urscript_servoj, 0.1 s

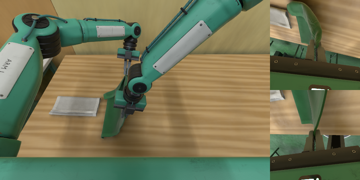R joints 130 2 -132 126 121 -22 88, 355 45 975, -10 28 -95, -1 -96 -28, 4. L joints 97 7 -113 62 126 -101 48, 604 46 980, -52 15 -84, -8 -99 -13, 5. Torso joints 651. Base. Head 0 52. Camera 132 0 1435, 61 0 -79, 0 -100 0
servoj([2.2756, 0.0384, -2.3097, 2.2034, 2.1176, -0.3816, 1.5423]) # right
rq_move(245) # right
servoj([1.6996, 0.1231, -1.9779, 1.0838, 2.1906, -1.7636, 0.8372]) # left
rq_move(245) # left
set_torso([0.651])
set_base([0.000, 0.000, 0.0000])
set_head([-0.0013, 0.9075])

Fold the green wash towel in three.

servoj([2.2727, 0.0318, -2.4218, 2.2499, 2.0319, -0.2503, 1.5572]) # right
rq_move(240) # right
servoj([1.6611, 0.0648, -1.9854, 1.0351, 2.1740, -1.7290, 0.8453]) # left
rq_move(255) # left
set_base([0.000, 0.000, -0.0001])
set_head([-0.0030, 0.9074])
